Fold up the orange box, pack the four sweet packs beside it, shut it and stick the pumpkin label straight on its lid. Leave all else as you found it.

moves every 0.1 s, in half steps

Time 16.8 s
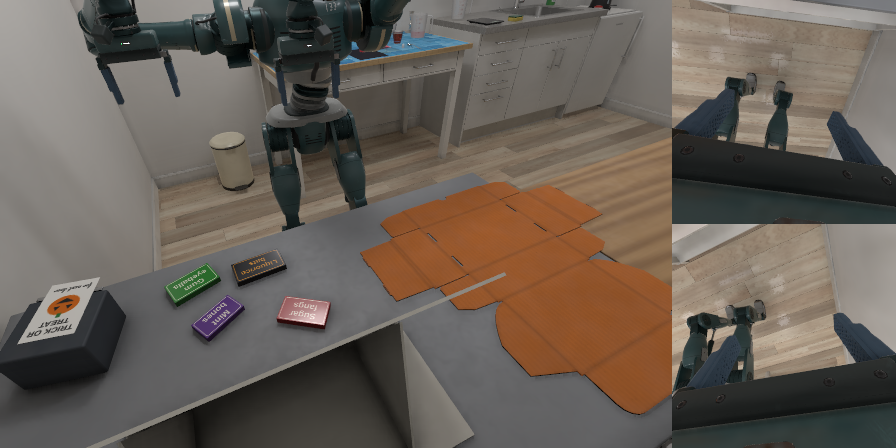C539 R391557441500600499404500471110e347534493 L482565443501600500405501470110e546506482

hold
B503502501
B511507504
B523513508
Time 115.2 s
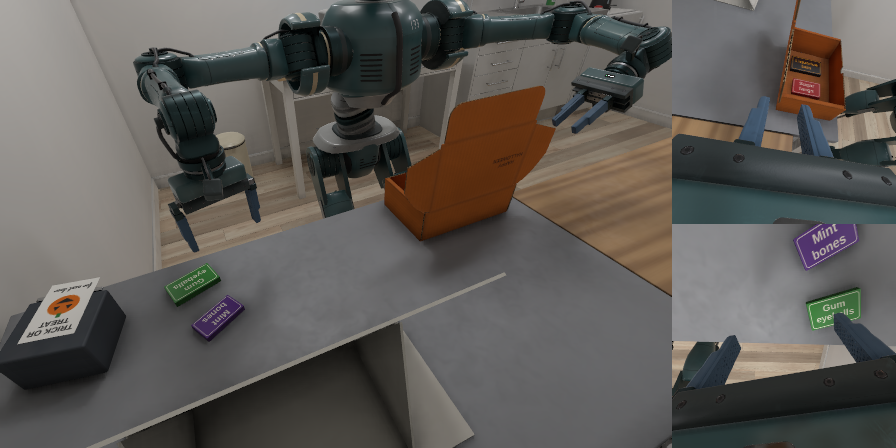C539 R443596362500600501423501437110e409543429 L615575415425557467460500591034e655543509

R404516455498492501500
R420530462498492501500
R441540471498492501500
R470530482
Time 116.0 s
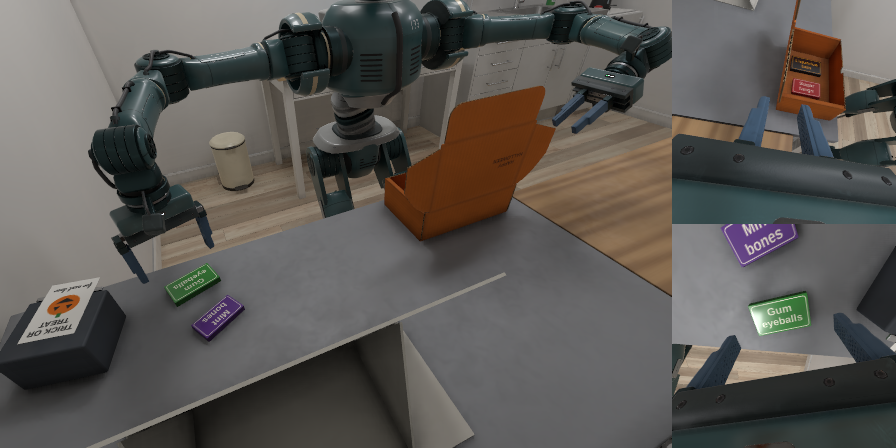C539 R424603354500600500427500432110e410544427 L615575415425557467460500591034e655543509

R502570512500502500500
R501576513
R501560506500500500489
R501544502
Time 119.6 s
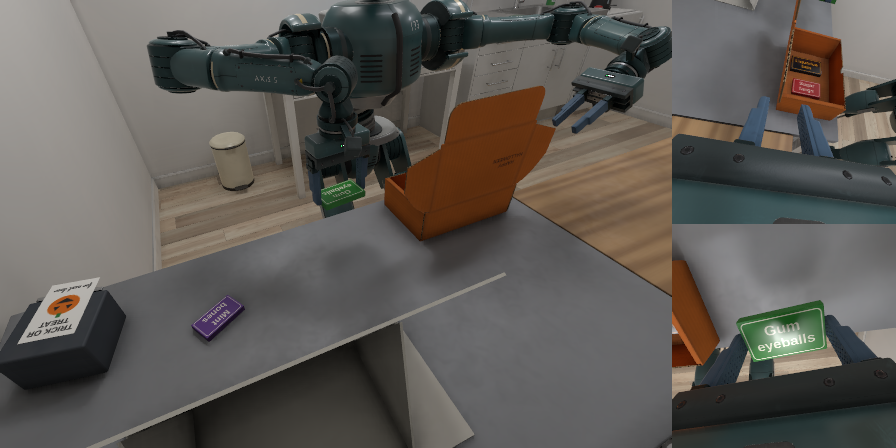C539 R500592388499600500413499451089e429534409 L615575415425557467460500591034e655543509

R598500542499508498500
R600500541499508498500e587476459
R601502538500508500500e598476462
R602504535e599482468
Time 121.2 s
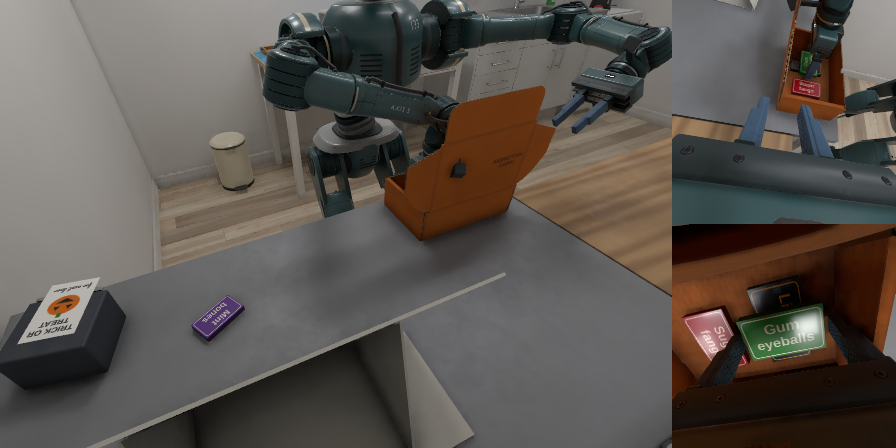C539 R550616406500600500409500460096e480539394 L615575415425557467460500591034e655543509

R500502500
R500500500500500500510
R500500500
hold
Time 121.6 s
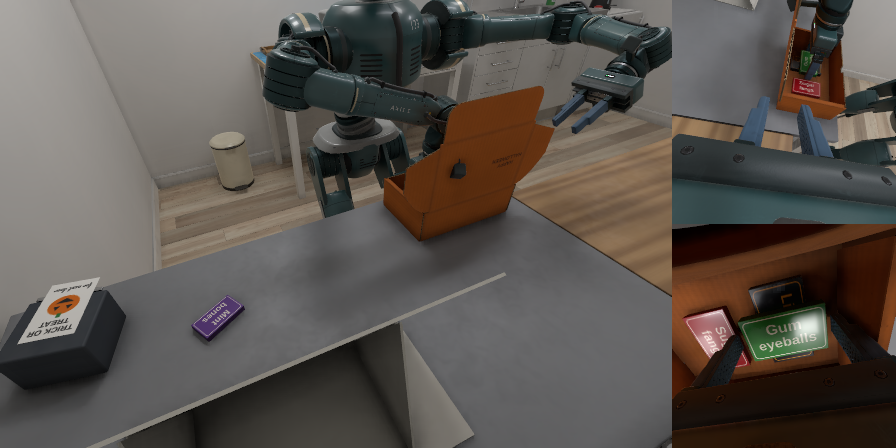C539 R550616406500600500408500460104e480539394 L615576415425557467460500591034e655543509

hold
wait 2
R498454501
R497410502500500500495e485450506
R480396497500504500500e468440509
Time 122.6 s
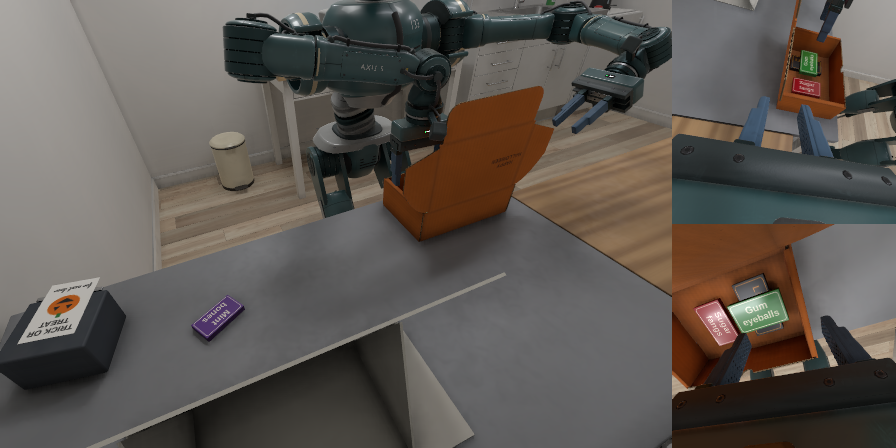C539 R536595402501600500404500471078e462528396 L615576415425557467460500592034e655543509

R396498457501526502493e394506524
R399498453501526502500e400510530
R400500448500524500500e407514535
R404502439500524500500e417518537
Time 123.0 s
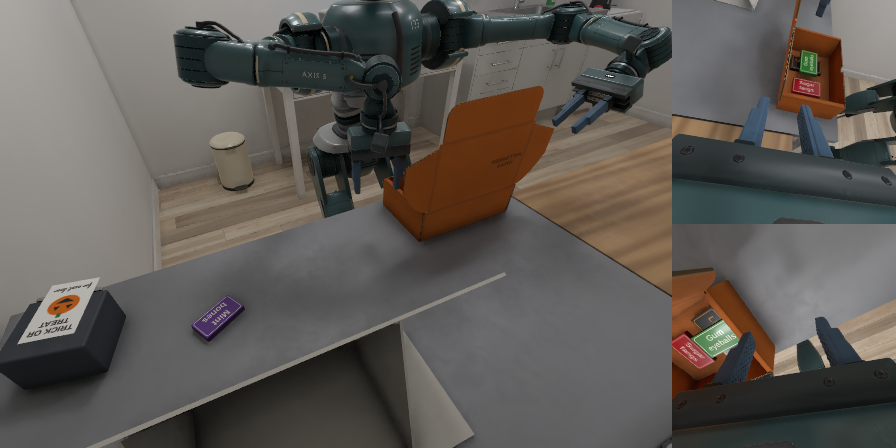C539 R514594392501600500401501489071e441531403 L615576415425557467460500591034e655543509

R407502435499524503500e433514535
R410502433499524503500
R412502432500524500500
R412504432500524500500
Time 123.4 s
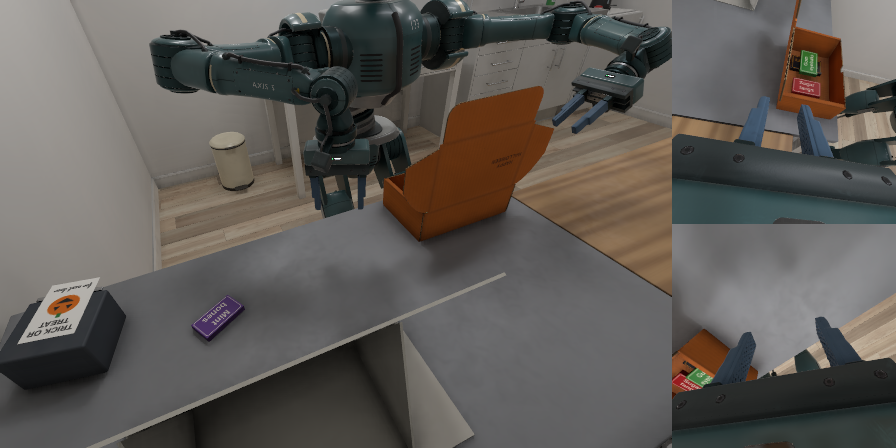C539 R495595378501600500400501507071e427535410 L615576415425557467460500591034e655543509

R411504430498524501500
R411502430499524503500
R409502431501526502500e480502518
R410502433500526500500
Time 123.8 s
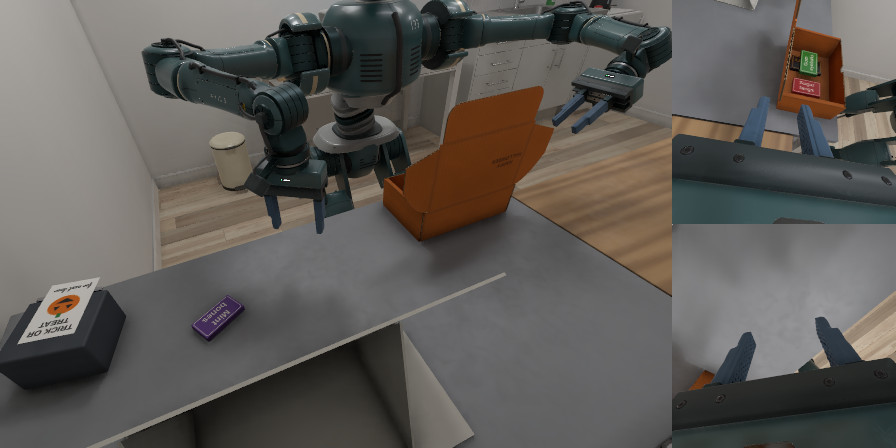C539 R476595364500600501403500525071e421537414 L615576415425557467460500591034e655543509

R412502432498524501500
R412504432498524501500
R411504430498524501500
R415510428498526501500
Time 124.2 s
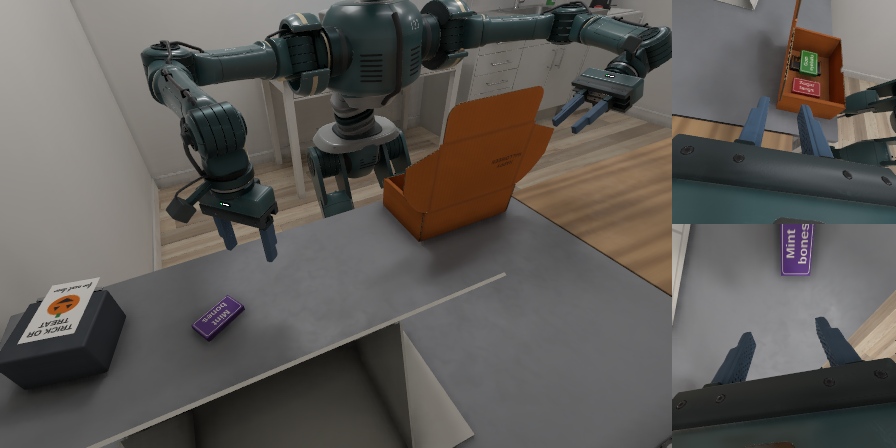C539 R457596349501600500409500542071e421538415 L615575415425557467460500591034e655543509

R422518429499526503500
R440532433499524503500
R462540443498522501500e542506465
R483530466
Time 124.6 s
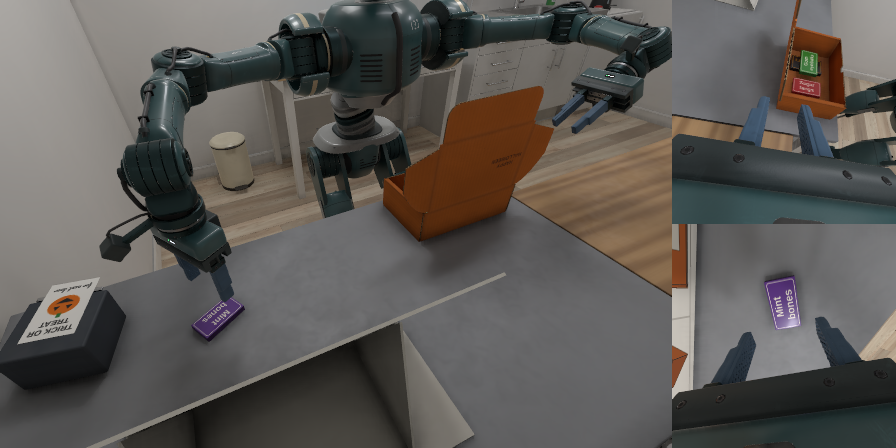C539 R444601337500600501417500556071e428540409 L615575415425557467460500591034e655543509

R497510486498504501500
hold
hold
R501540506500502500500
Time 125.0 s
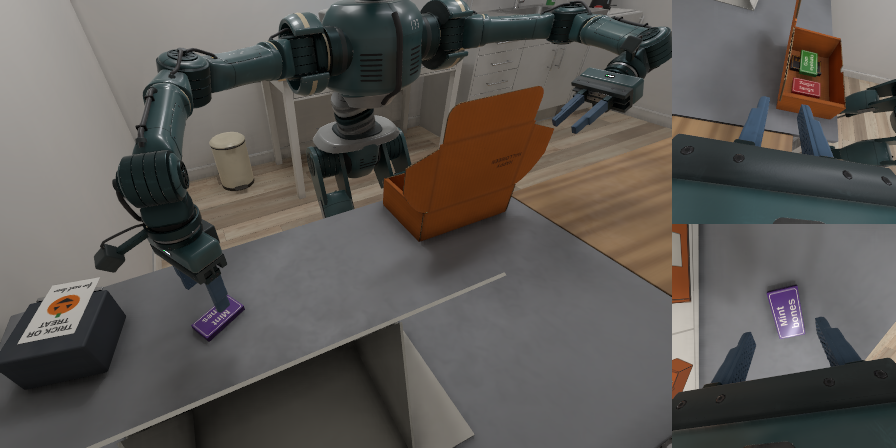C539 R443603334500600500419500559071e430540407 L615576415425557467460500591034e655543509

R501574511500502500497
R500578509500502500500
R502554503
R501536502
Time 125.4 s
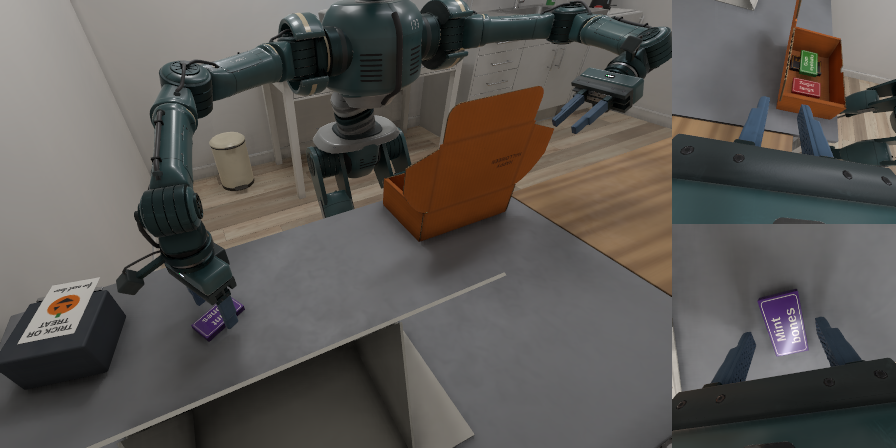C539 R443617336500600500420500560071e429545407 L615576415425557467460500591034e655543509

R500524500
R500512500
R500504500500500500488
hold
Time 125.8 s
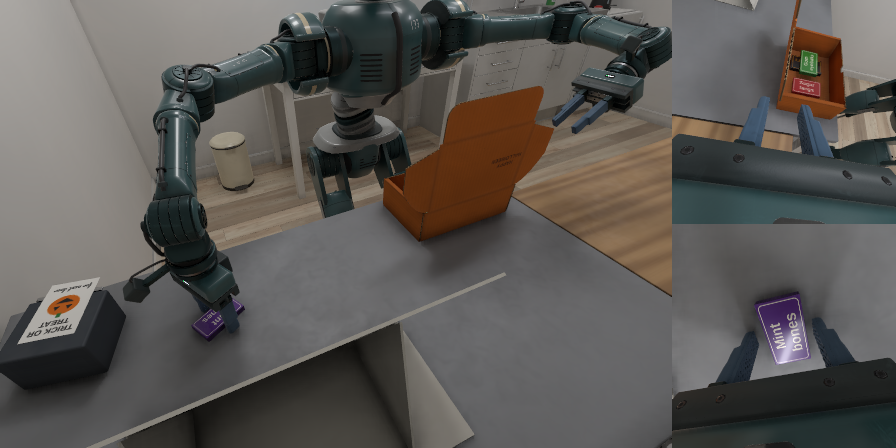C539 R443620336500600500420500560059e430546407 L615576415425557467460500591034e655543509

R500500500500500500488
hold
R500498500500500500491
hold
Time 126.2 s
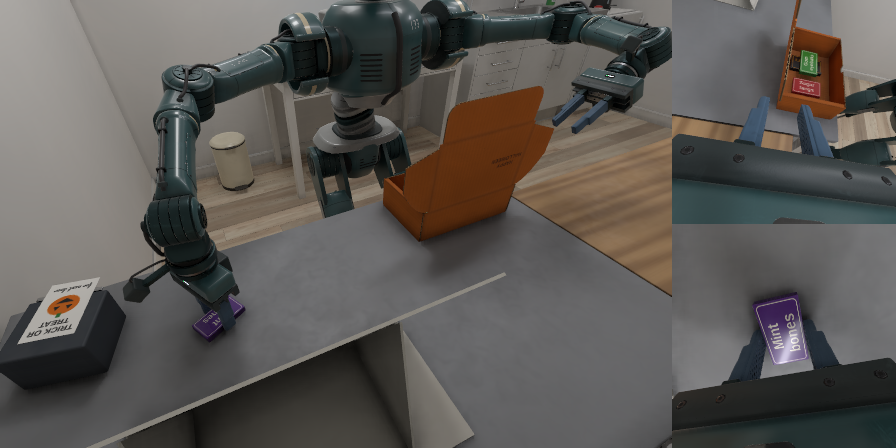C539 R443620336500600500420500560044e430546407 L615576415425557467460500591034e655543509

hold
R500500500
R500500500500500500493
R500500500500500500504
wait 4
R501474502
R503444505500496500500
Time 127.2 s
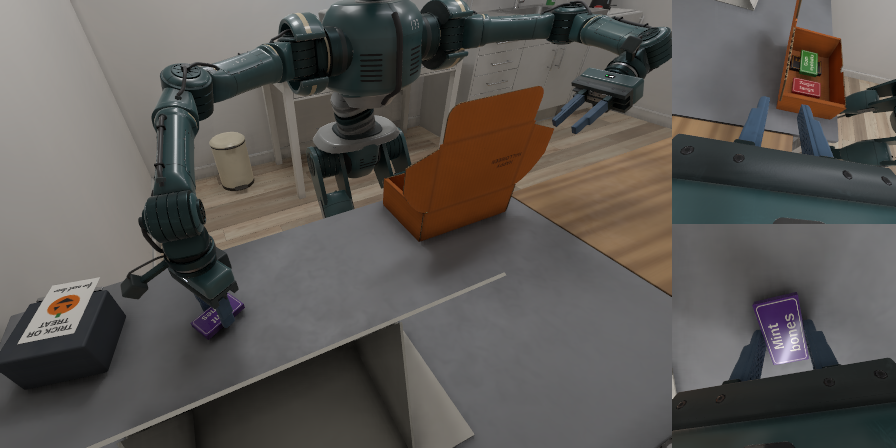C539 R443617336500600500420500560044e429546407 L615576415425557467460500591034e655543509

R509418516500492500500e477468520
R516408530500486500500e469466526
R533412543500480500500e466470530
R549424551500478500500e472478527
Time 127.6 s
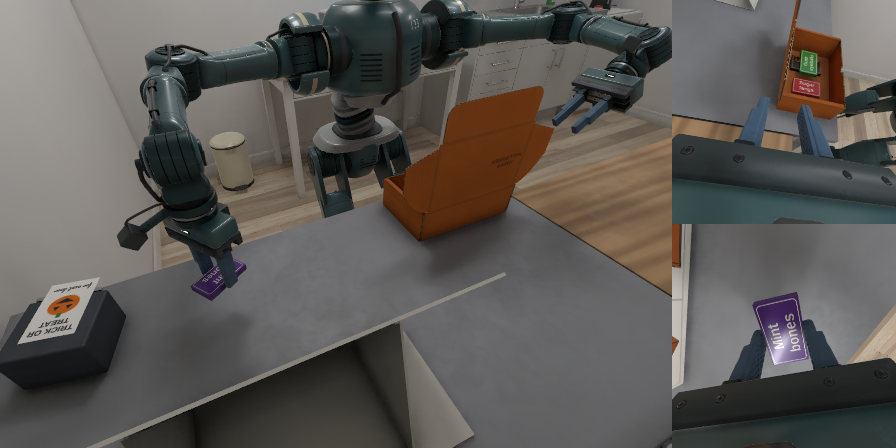C539 R447601342500600499414500552044e423539413 L615575415425557467460500592034e655543509

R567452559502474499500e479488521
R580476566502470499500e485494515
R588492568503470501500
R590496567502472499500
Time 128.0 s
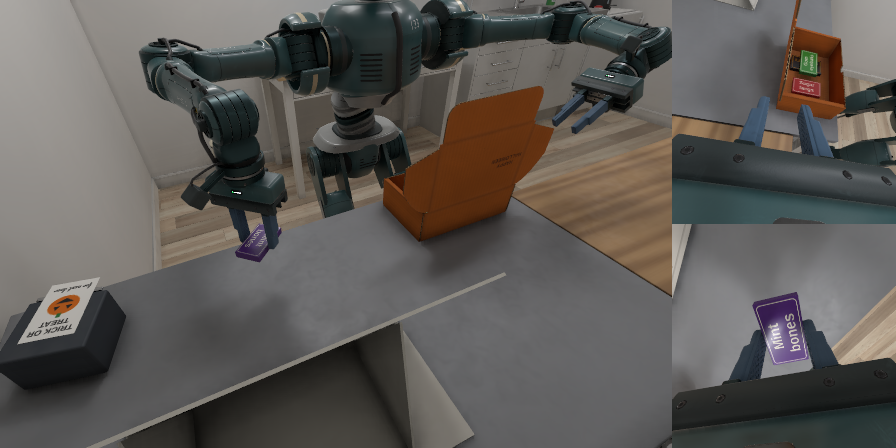C539 R462594355500600499406500534044e420537416 L615576415425557467460500592034e655543509

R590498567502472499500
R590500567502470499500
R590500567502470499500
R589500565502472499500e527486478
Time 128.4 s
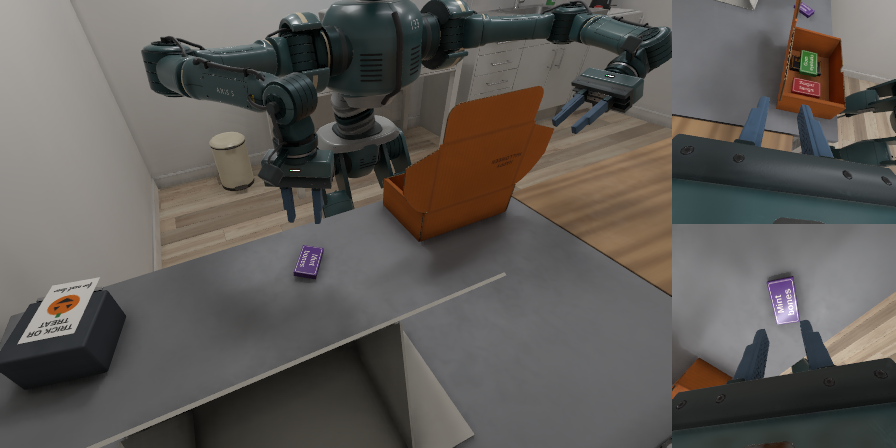C539 R484593370500600500401500510038e422537414 L615576415425557467460500592034e655543509

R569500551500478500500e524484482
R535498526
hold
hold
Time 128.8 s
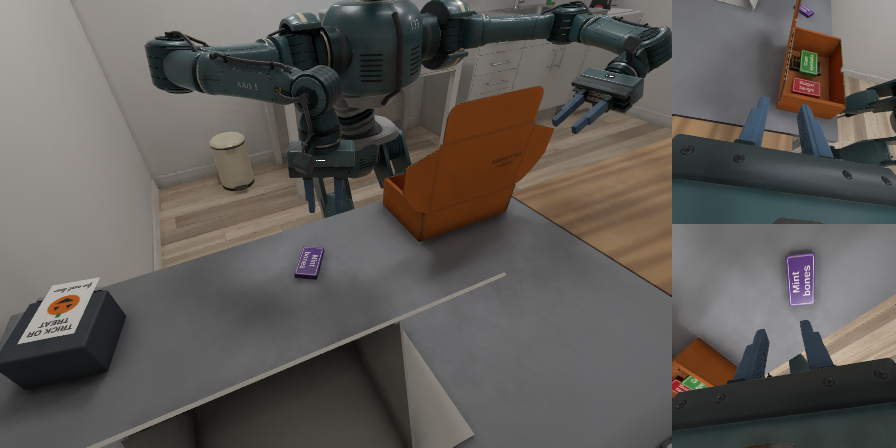C539 R490593375500600499400500503038e425535411 L615575415425557467460500592034e655543509

R497502499502500499500
hold
hold
R484522488500506500514
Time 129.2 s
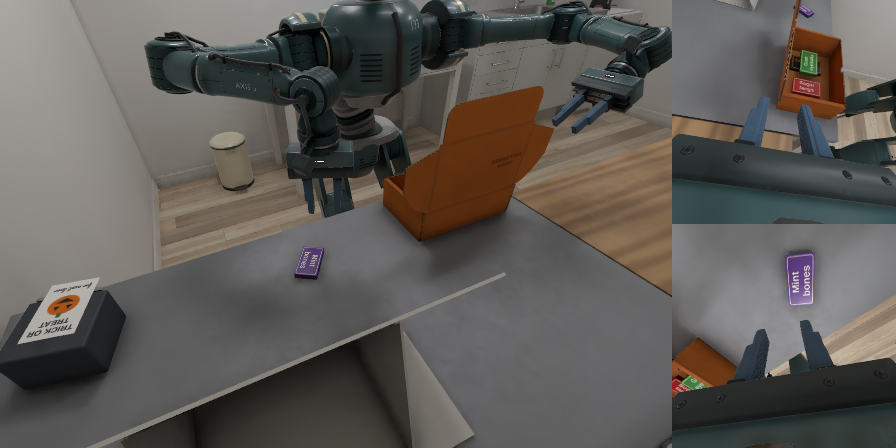C539 R490593375500600500400500504039e425535412 L615575415425557467460500591034e655543509

R470544475500514500528
R463556470500516500500
R464556472500516500517
R473562481500510500500
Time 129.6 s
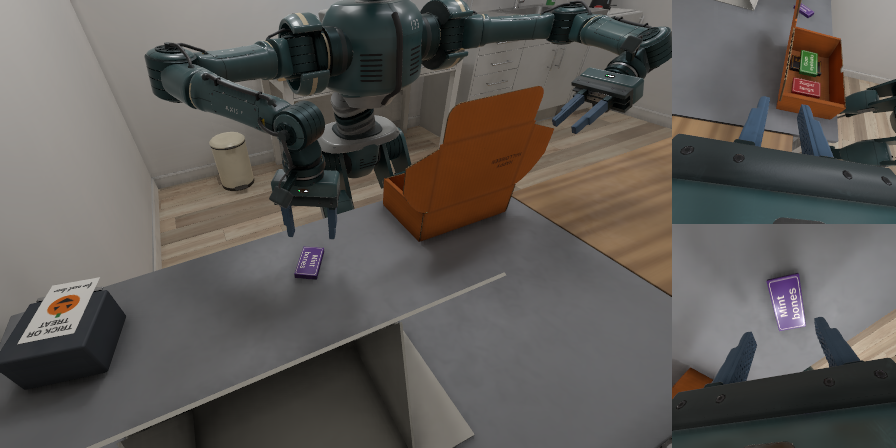C539 R483605369500600500401500515069e423539413 L615576415425557467460500591034e655543509

R484566488500506500500
R494562494
R498554497499500498485
R500542500e508506493
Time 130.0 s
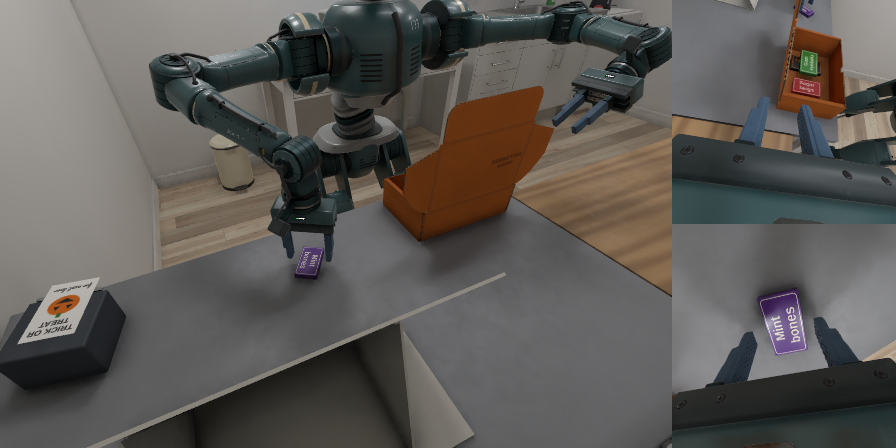C539 R481618368500600501401500516063e424542412 L615576415425557467460500591034e655543509

R501528502
R502512499
hold
hold
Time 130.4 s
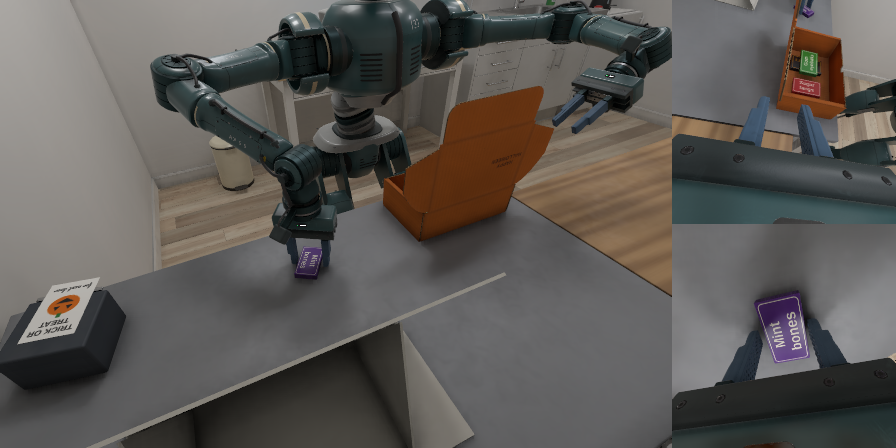C539 R481620368500600500401500516054e425543411 L615576415425557467460500591034e655543509

R500500500500500500492
hold
hold
hold
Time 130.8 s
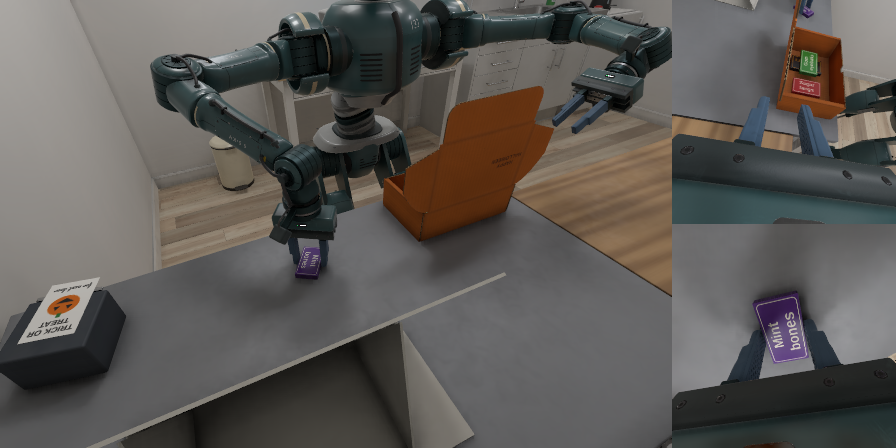C539 R481620368500600500401500516046e425543411 L615576415425557467460500591034e655543509

R500498500500500500492
hold
R500500500
hold
hold
R500500500500500500490
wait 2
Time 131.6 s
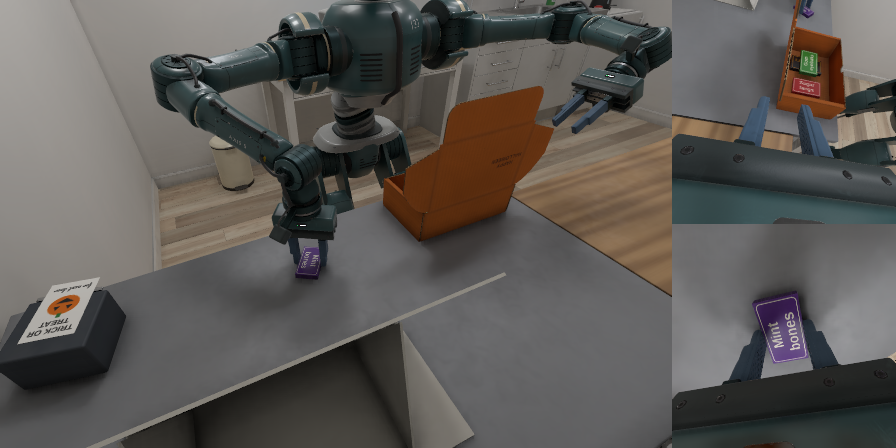C539 R481620368500600500401500516044e425543411 L615576415425557467460500591034e655543509

R501474502
R505444504
R512418509498496501500
R520410519499494503500
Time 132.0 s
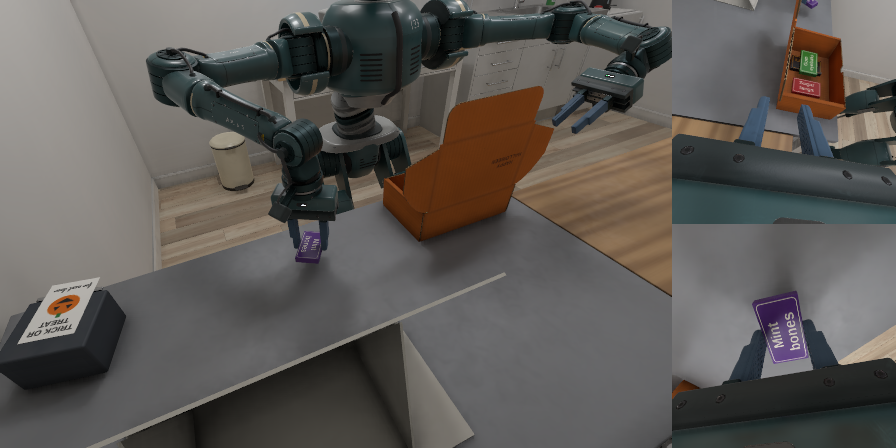C539 R483608369500600499401500514044e423541412 L615575415425557467460500592034e655543509

R535412531501488502500
R553424542501484502500e517466490
R569450551500476500500
R580472558502470499500
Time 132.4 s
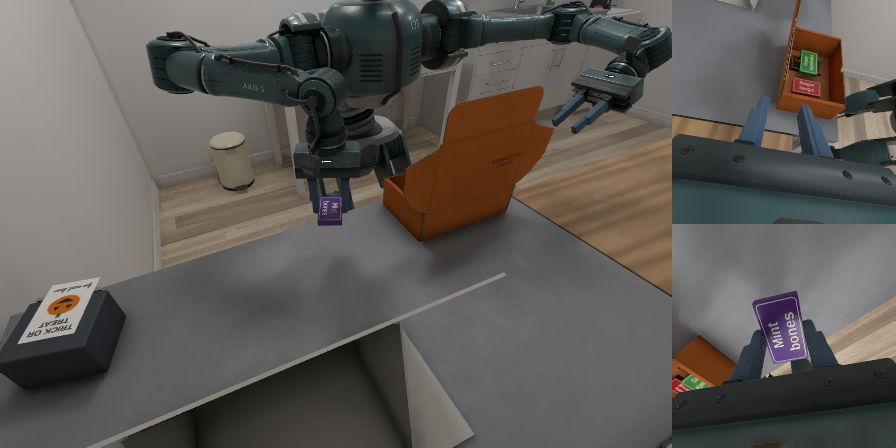C539 R495594379500600499400500500044e426535411 L615576415425557467460500591034e655543509

R585488563502466499500
R586494564500468500500
R589496561500468500500e566478466
R591498557502470499500e577476466
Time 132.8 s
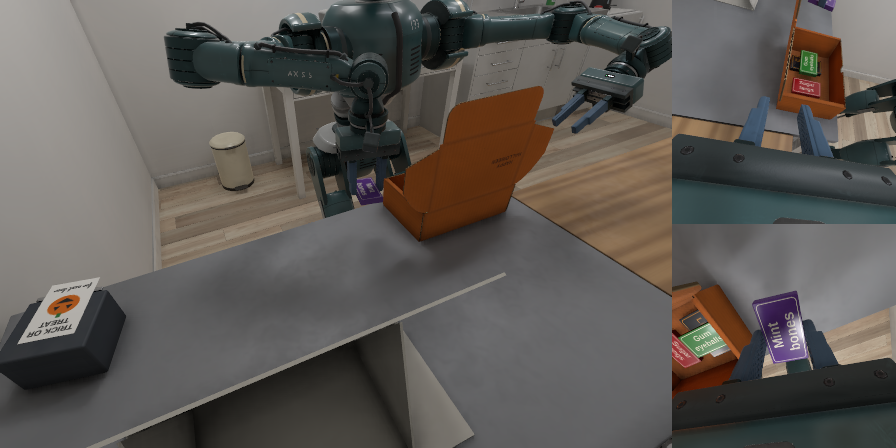C539 R514592392500600499403499476044e438531404 L615575415425557467460500591034e655543509

R595500552502478499500
R597500547502488499500
R599502543502492499500
R599504539499494498500e602490482
